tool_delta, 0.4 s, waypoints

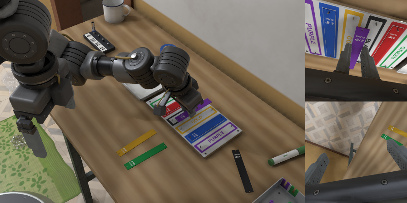R -182 471 396, 0 100 0, 26 0 97, 110. L 98 693 639, 27 94 21, -61 0 79, 19. Camera 746, 0 72 70, 100 0 0

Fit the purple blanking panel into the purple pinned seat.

R500500500 L502416505500500500481
